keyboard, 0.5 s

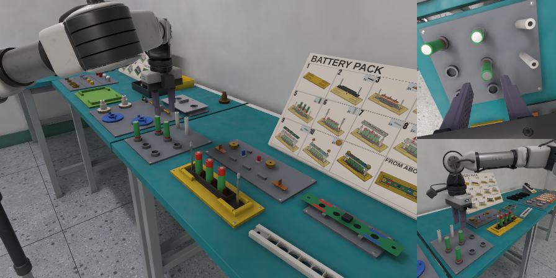R -137 302 807, 0 100 0, 80 0 60, 38. Base. Camera 409, -1 45 89, 100 1 0

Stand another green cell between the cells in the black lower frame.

> d1 f39
